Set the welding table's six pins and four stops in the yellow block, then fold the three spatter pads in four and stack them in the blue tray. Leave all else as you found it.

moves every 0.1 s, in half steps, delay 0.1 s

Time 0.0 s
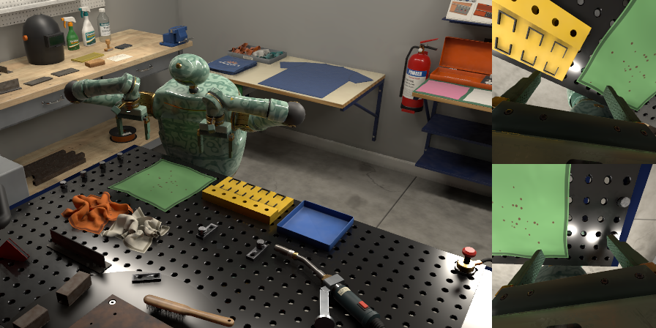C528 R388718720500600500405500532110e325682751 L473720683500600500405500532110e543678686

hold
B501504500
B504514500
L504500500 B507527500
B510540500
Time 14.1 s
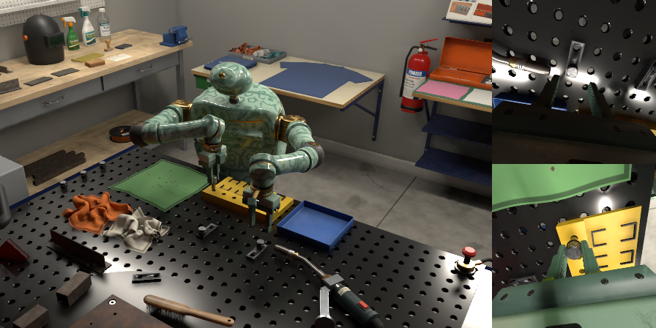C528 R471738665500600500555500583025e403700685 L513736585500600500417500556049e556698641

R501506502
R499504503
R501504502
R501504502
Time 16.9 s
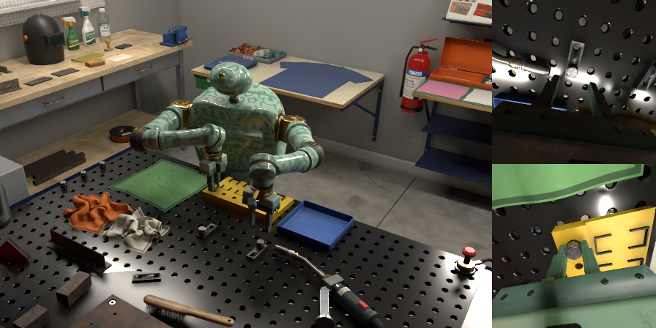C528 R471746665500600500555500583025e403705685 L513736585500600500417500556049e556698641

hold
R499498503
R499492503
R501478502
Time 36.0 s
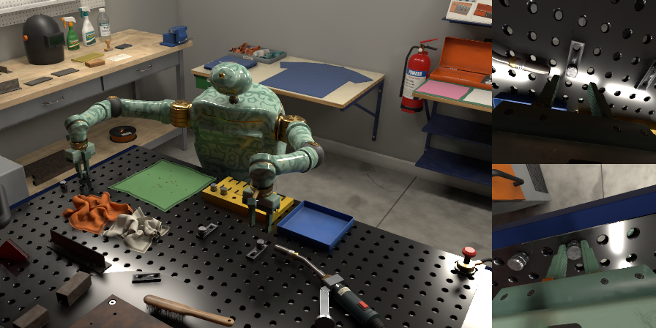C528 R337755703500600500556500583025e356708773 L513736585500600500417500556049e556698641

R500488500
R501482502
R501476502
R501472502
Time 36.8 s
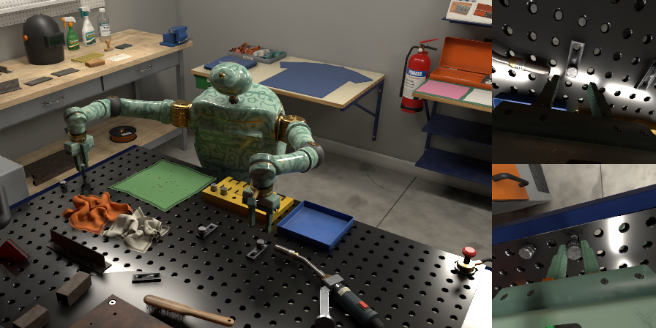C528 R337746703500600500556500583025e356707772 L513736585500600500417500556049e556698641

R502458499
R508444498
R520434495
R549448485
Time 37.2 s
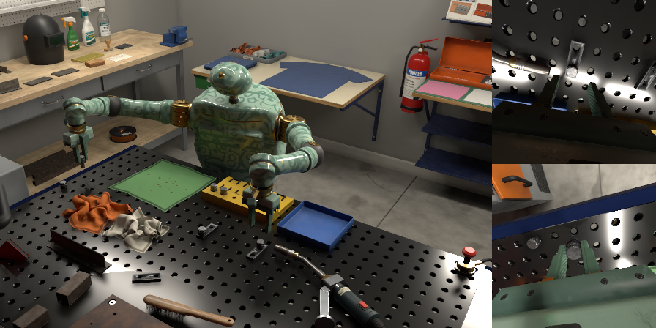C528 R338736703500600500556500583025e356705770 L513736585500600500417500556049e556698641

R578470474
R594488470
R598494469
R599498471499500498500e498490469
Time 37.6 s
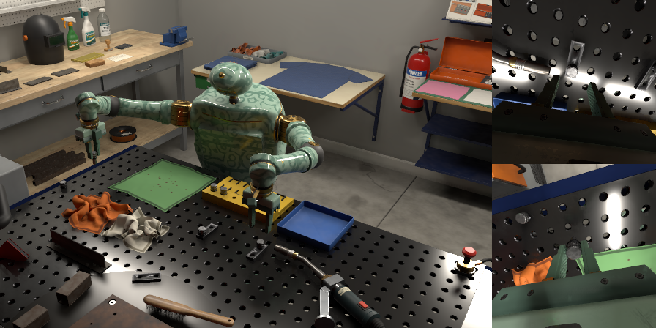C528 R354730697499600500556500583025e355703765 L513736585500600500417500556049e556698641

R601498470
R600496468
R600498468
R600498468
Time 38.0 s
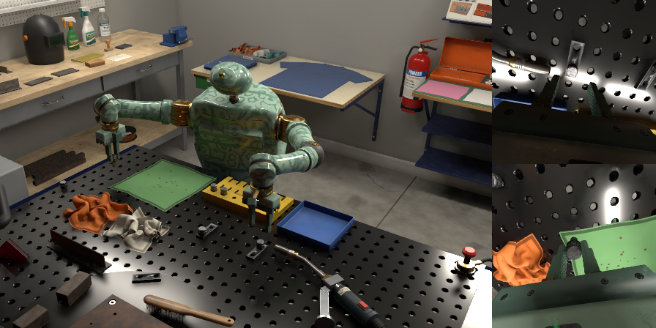C528 R375729691499600500556500583025e355702756 L513736585500600500417500556049e556698641

R600498468
R600498468
R600498468499500498500
R601498470
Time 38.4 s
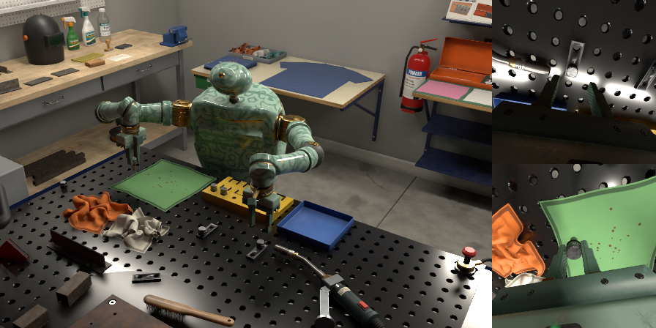C528 R396729684499600500556500583025e357701741 L513736585500600500417500556049e556698641

R601498470
R601498470e538494412
R598500469e545494415
R600498468
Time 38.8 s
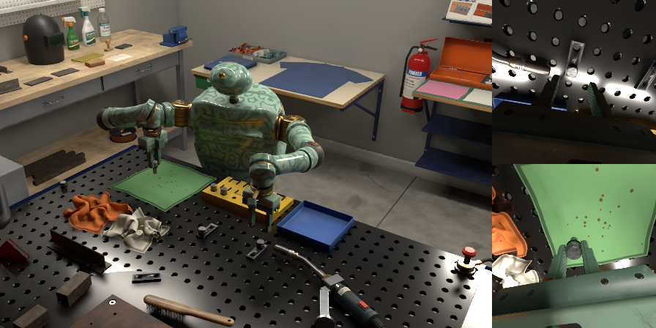C528 R417729677499600500556500583025e364700722 L513737585500600500417500556049e556698641

R600496468
R600498468
R600498468
R600498468498500497500
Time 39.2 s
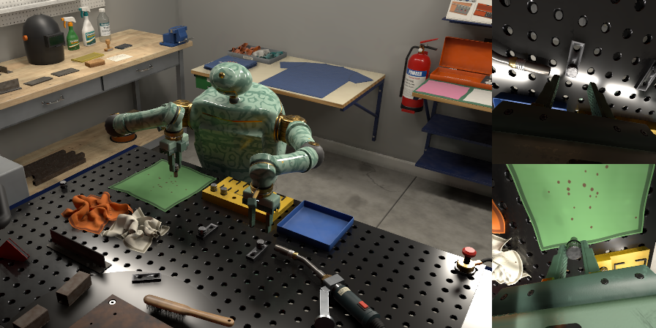C528 R438729670499600501556500583025e376699704 L513736585500600500417500556049e556698641

R600498468
R598498469
R600498468
R599500467
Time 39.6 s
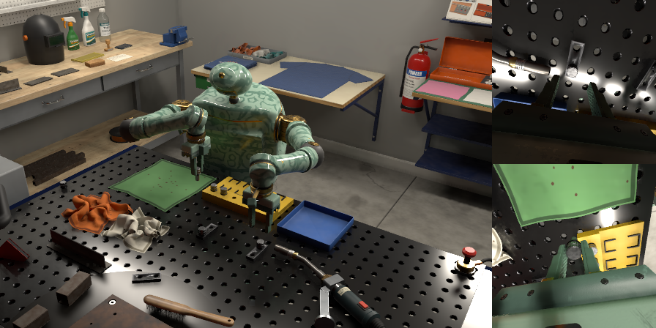C528 R459728664500600501556500583025e393698691 L513736585500600500417500556049e556698641

R598500465
R598500465
R595502464
R584512469
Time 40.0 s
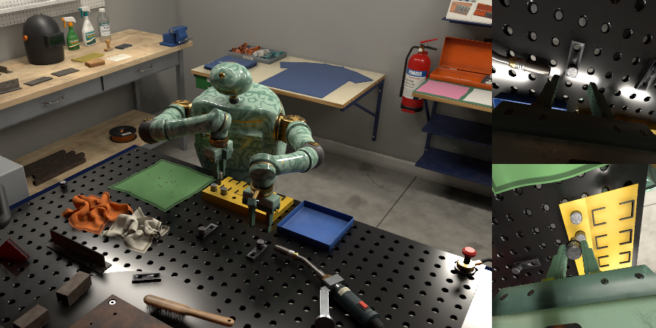C528 R479728656500600501556500583025e413695683 L513736585500600500417500556049e556698641

R566524474
R537532485
R513534495
R503524501
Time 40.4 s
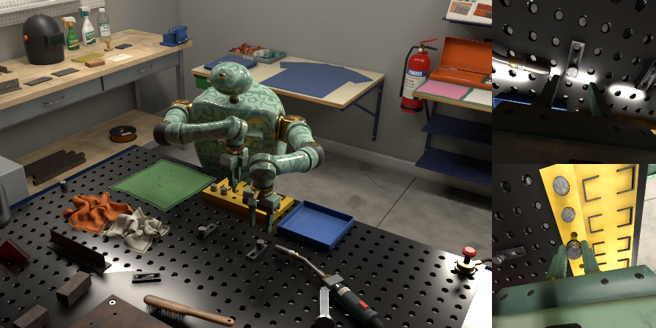C528 R491734651500600500556500583025e426696680 L513736585500600500417500556049e556698641

hold
hold
hold
hold
R498502501
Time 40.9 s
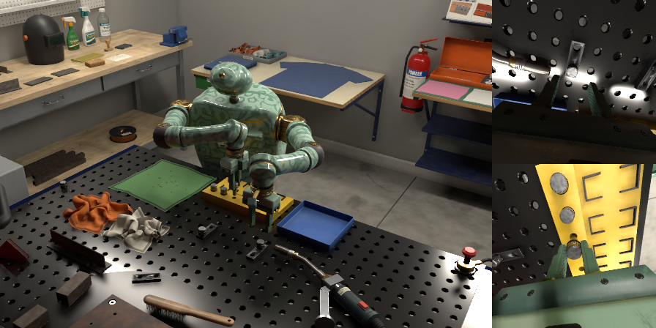C528 R491736651500600500556500583025e426699680 L513736585500600500417500556049e556698641

R498508504
R498510504
R499508503
R499506503
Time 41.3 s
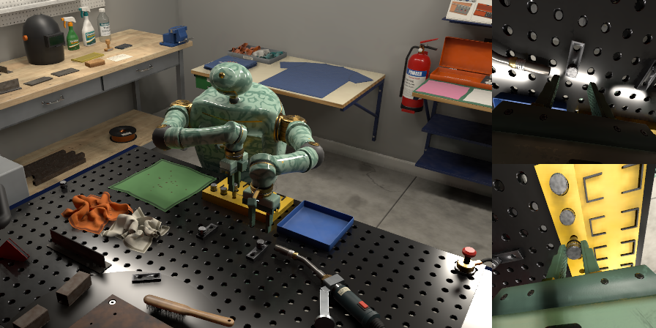C528 R491738652500600500556500583025e426700680 L513736585500600500417500556049e556698641

R499506503
R500504500
R500504500
R501504502
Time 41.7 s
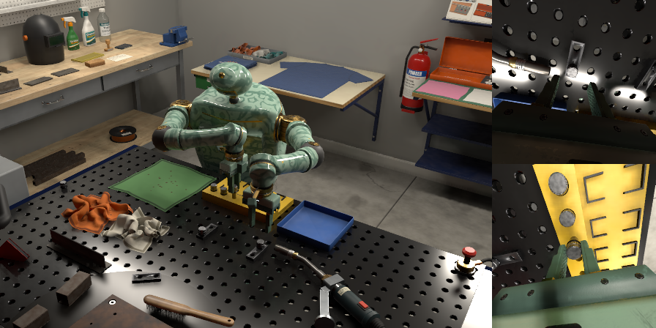C528 R491740652500600500556500583025e425701679 L513736585500600500417500556049e556698641

R501504502
R501504502
R501504502
R499506503500498500500
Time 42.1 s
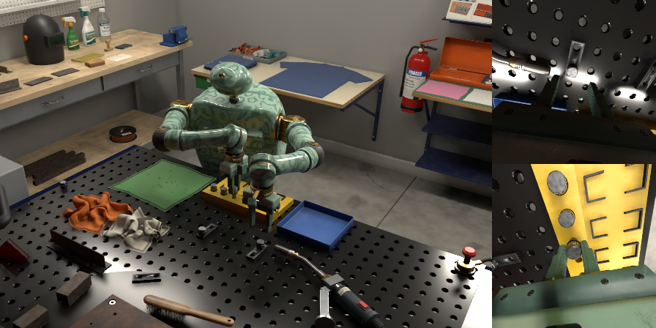C528 R491741652500600500556500583025e425702679 L513736585500600500417500556049e556698641

R498508501
R498508501
R501508502
R501508502
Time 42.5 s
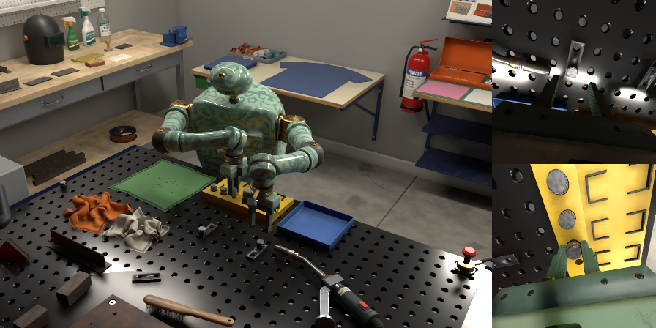C528 R490743652500600500555500583025e425703679 L513736585500600500417500556049e556698641

R501508502
R501506502
R501506502
R499506503e502512499
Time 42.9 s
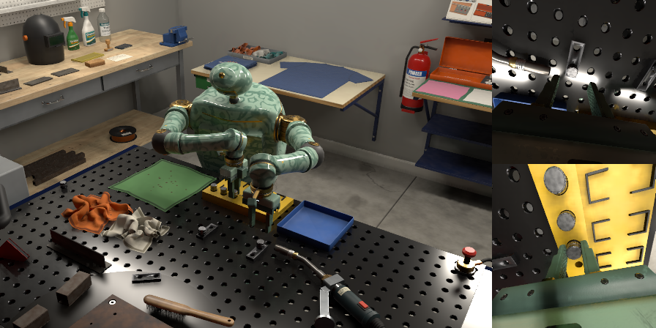C528 R491745652500600500555500583025e425705679 L513736585500600500417500556049e556698641

R499504503
R500502500
R500502500
hold
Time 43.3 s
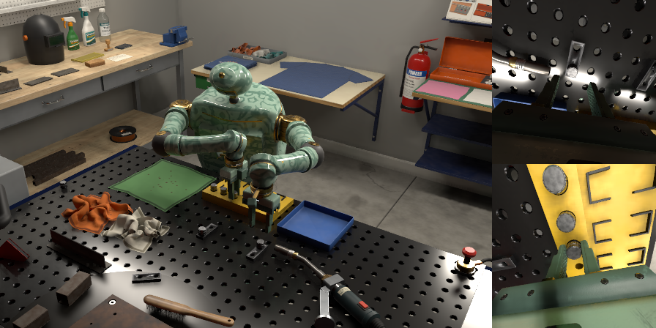C528 R491746652500600500555500583025e425706679 L513736585500600500417500556049e556698641

hold
R501498502
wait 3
R498498501500500500517
hold
hold
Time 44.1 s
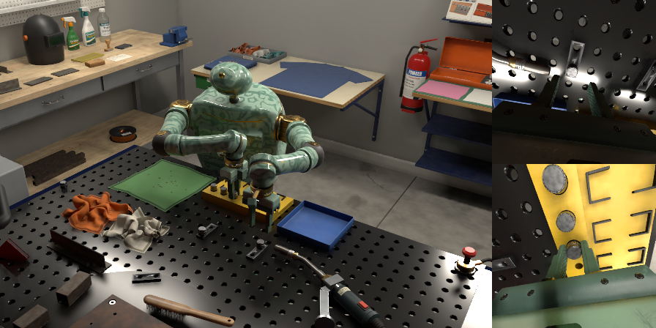C528 R491746652500600500555500583033e425706679 L513736585500600500417500556049e556698641

R501500502
R501496502
R501482502
R499462503
R493442504498502501500
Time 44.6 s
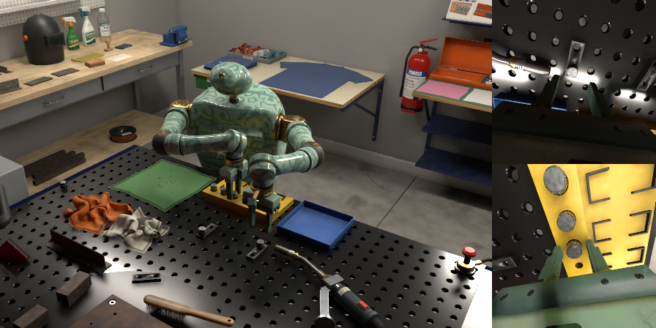C528 R491745652500600500555500583042e425705679 L513736585500600500417500556049e556698641

R477436504
R446454511
R419476516
R405492520e410506521
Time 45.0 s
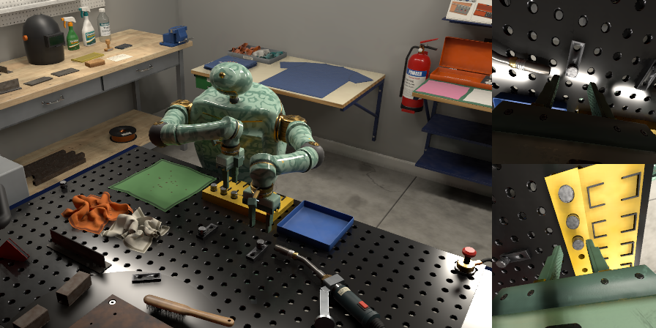C528 R485733653500600499556501583042e420697681 L513736585500600500417500556049e556698641

R403498521e413508526
R401502522e415506532
R401502522e414504540
R401502522e419504544
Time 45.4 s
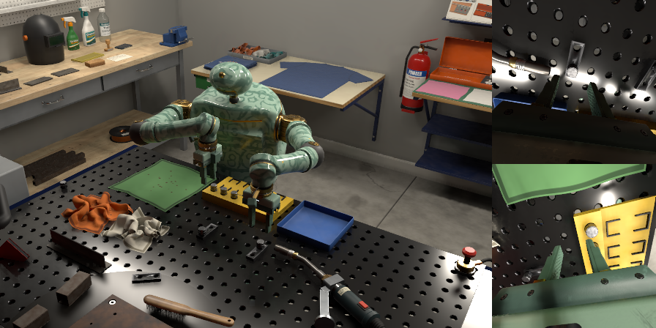C528 R464732657500600499556501583042e401698686 L513736585500600500417500556049e556698641

R403502521e422502549
R401502522e425502554
R401500522e430500558
R401500522e435500562
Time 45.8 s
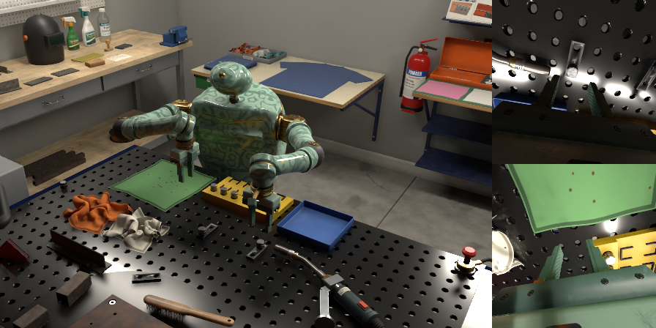C528 R444733661500600499556501583042e384699697 L513737585500600500417500556049e556698641

R401502522
R403502521
R403500521501500502500
R403500521
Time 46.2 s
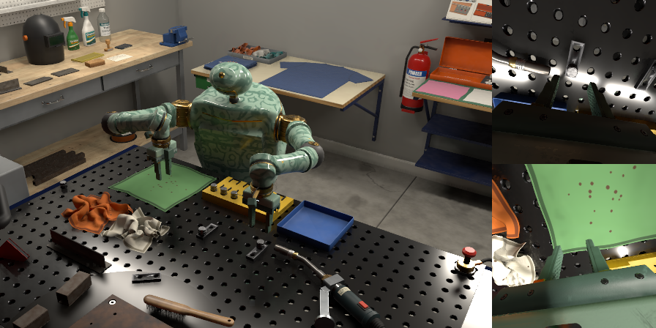C528 R423733665501600499556501583042e370699711 L513736585500600500417500556049e556698641

R403502521
R403500521501500502500
R403500521
R403500521
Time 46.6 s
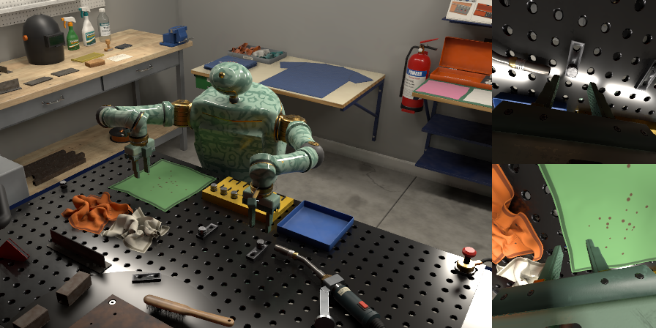C528 R402733669500600500556500583042e362699727 L513736585500600500417500556049e556698641

R405500520
R403502521
R403500521501500502500
R403500521
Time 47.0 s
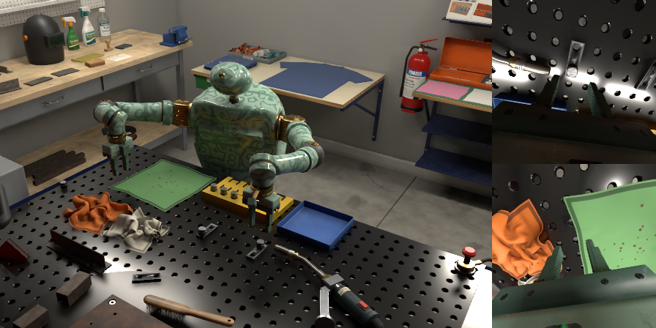C528 R381734673500600499556500583042e357698740 L513736585500600500417500556049e556698641

R402500519
R405500520
R403500521
R405500520
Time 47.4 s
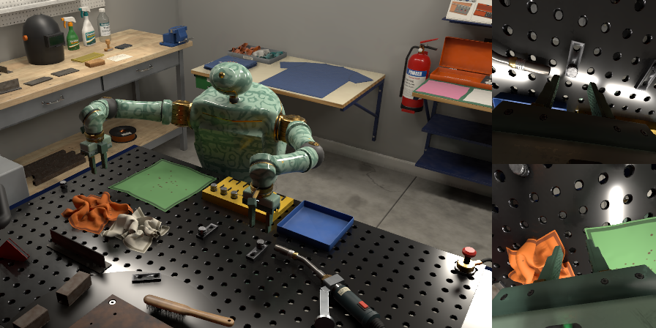C528 R360734677501600500556500583042e356698748 L513736585500600500417500556049e556698641

R402502519
R404506518
R409516515
R422530509
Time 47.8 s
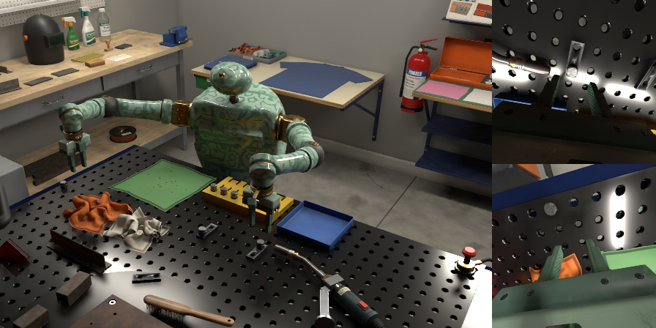C528 R339735681501600499556500583042e356698750 L513736585500600500417500556049e556698641

R438538505
R456536501501500502500
R472526500
R487512501
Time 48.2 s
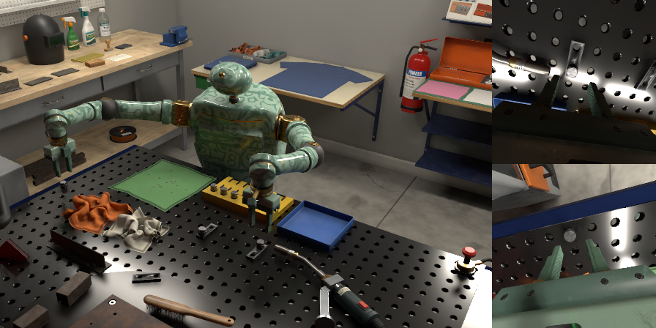C528 R325742683501600500556500583042e356700747 L513736585500600500417500556049e556698641

R497502499
hold
hold
R502506499
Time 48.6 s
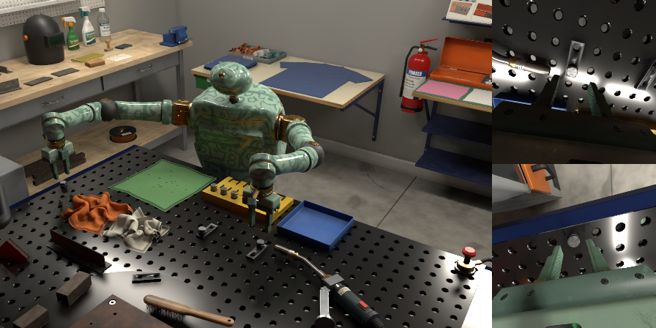C528 R323744683500600500556500583042e356701747 L513736585500600500417500556049e556698641

R502514499
R502522499
R502528499
R502530499
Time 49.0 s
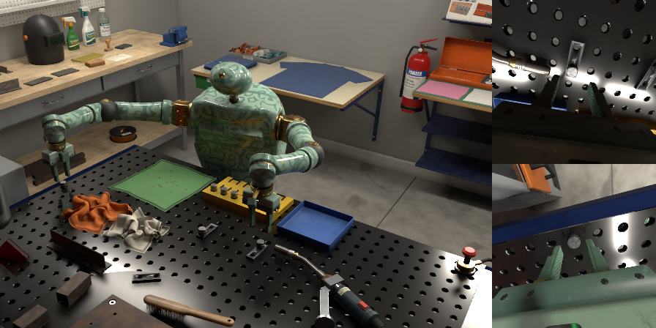C528 R323747682500600500556500583042e356702747 L513736585500600500417500556049e556698641

R500530500
R501524502
R501518502
R501510502
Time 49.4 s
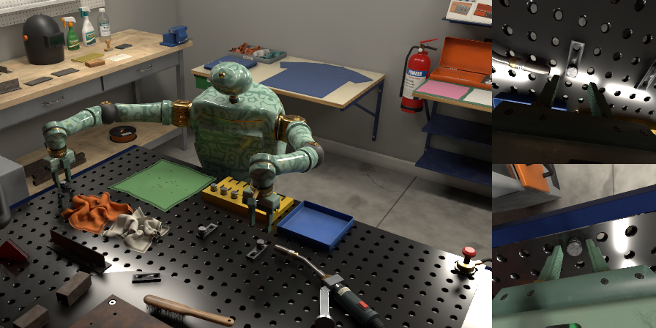C528 R323753682500600500556500583042e356704747 L513736585500600500417500556049e556698641

hold
hold
R500498500498500501470
hold
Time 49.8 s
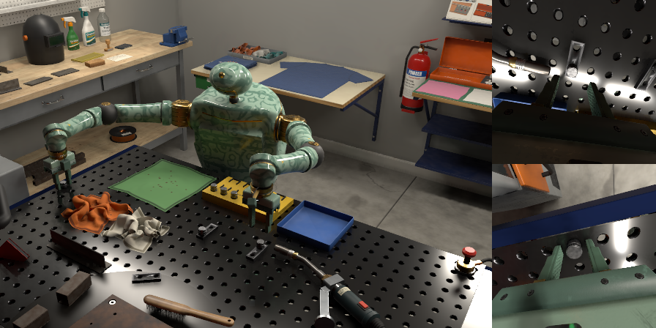C528 R323755682500600500556500583042e355705747 L513736585500600500417500556049e556698641

hold
hold
R501498502
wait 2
R500494500
R500488500
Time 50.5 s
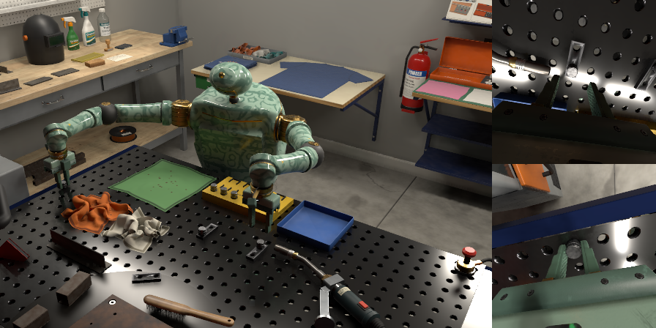C528 R323755682500600499556501583025e355705748 L513736585500600500417500556049e556698641

R501480502
R501476502501500502500
R501472502
R500468500
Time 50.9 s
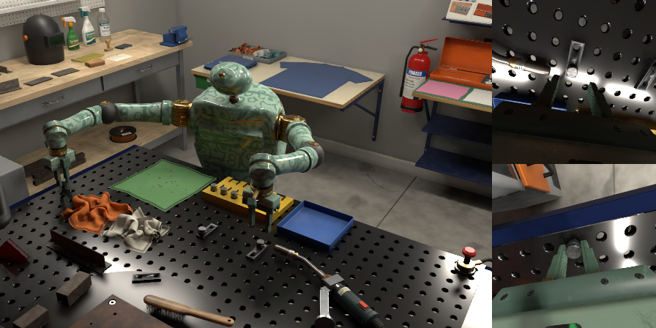C528 R323752682499600500556501583025e356704747 L513736585500600500417500556049e556698641

R500466500
R501464502
R503462501
R503458501
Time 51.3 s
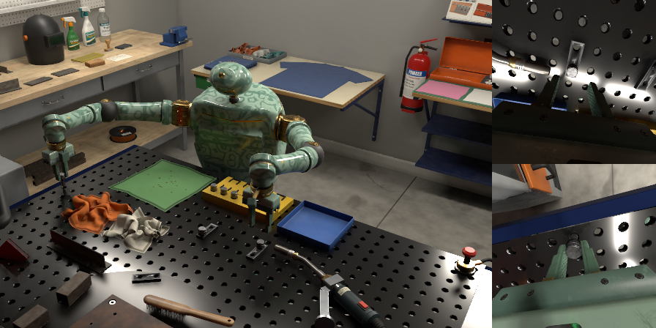C528 R323745682499600500556501583025e356701747 L513736585500600500417500556049e556698641

R507444500
R520434498
R550448491
R581472484
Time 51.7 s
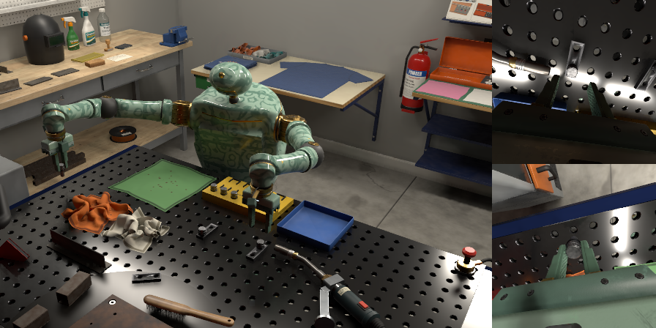C528 R325734682499600500556501583025e357696745 L513736585500600500417500556049e556698641

R596488482
R600494484501500497500
R600498484
R600498484
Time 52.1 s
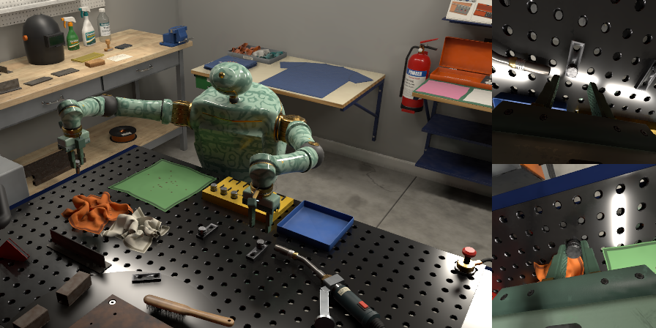C528 R344730678499600500556501583025e356696747 L513736585500600500417500556049e556698641

R602498483
R602498483499500498500
R602498483
R599498483
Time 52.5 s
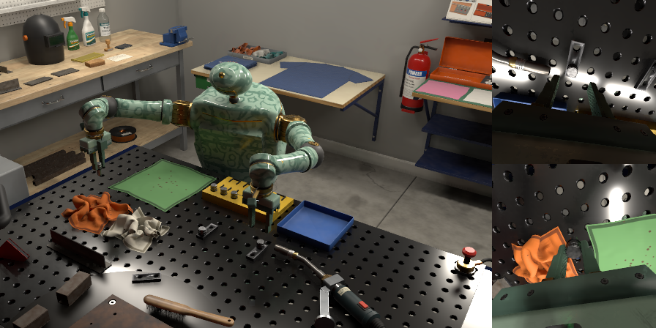C528 R365730674499600500556500583025e357696743 L513736585500600500417500556049e556698641

R601498482
R604498482
R604498482499500498500
R602498483e521510438
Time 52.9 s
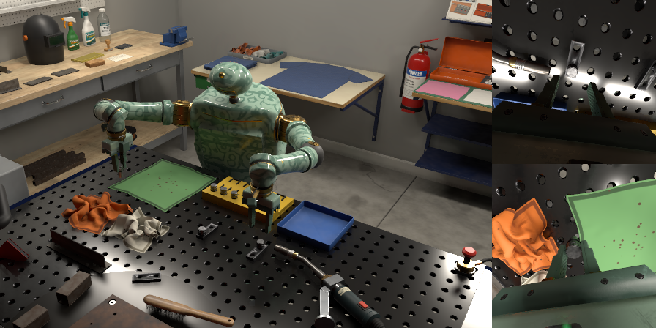C528 R386729671499600500556500583025e359696734 L513736585500600500417500556049e556698641

R602500483
R601500482
R602498483
R602498483
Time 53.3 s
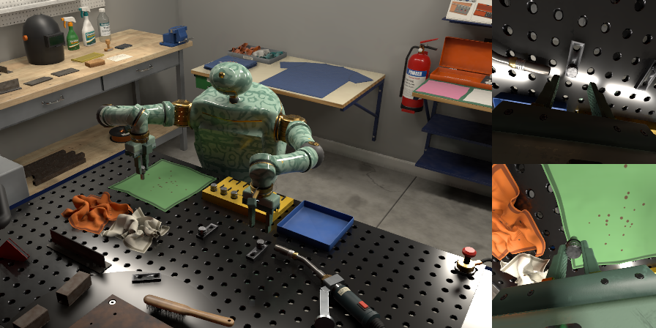C528 R408729667499600500556500583025e365697720 L513736585500600500417500556049e556698641

R599498483
R599498483
R602498483
R602498483499500498500e566508435
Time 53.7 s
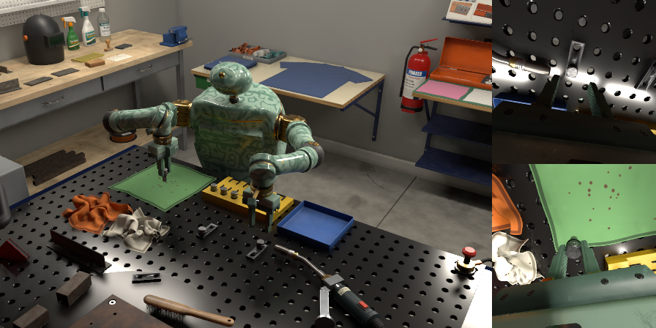C528 R429729663499600501556500583025e375696706 L513736585500600500417500556049e556698641

R599498483
R599498483
R599496483
R601496482
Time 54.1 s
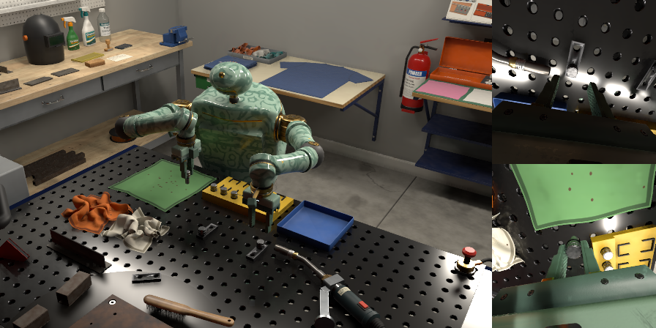C528 R450729659499600501556500583025e390697692 L513736585500600500417500556049e556698641

R601498482
R600498480e586506465
R599500474e592504471
R595500469
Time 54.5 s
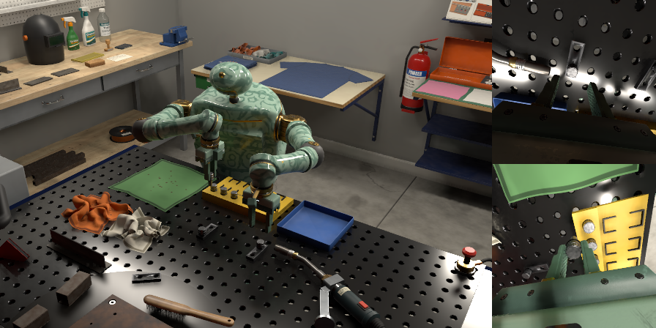C528 R472729655499600501556500583025e409696684 L513736585500600500417500556049e556698641

R596498466
R592502466
R581512468
R564522474
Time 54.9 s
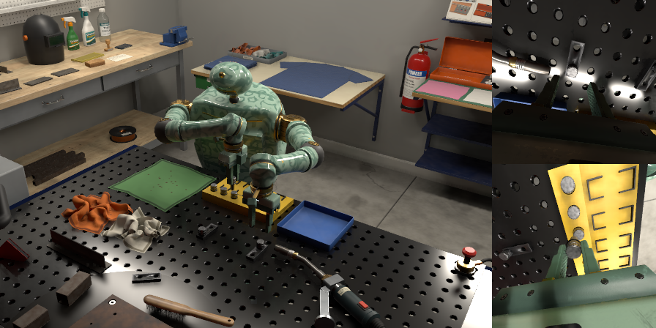C528 R492729648499600501556499583025e430694680 L513736585500600500417500556049e556698641

R536532486
R510534494
R499522498
R498506501499500498500
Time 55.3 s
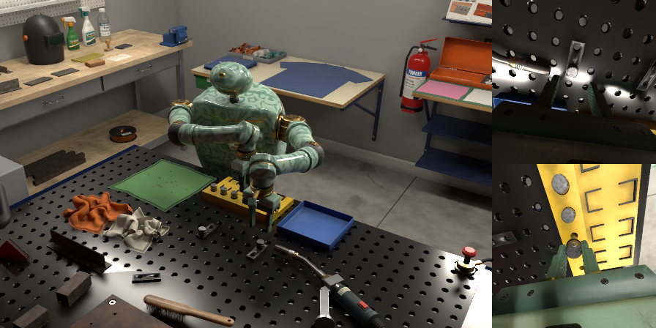C528 R501736645499600501556500583025e440697680 L513736585500600500417500556049e556698641

R501498502
hold
R501500502
R502502503
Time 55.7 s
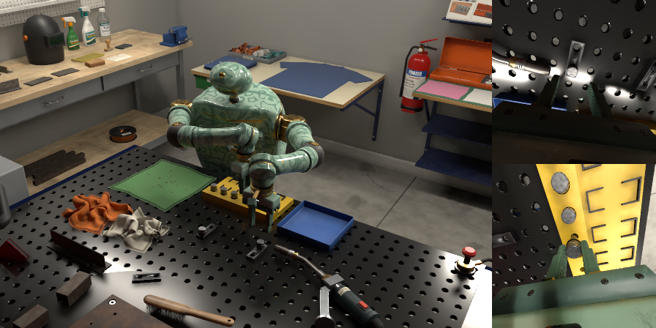C528 R500737645500600500556500583025e439698680 L513736585500600500417500556049e556698641

R503506505
R502508503
R501506502
R499504503
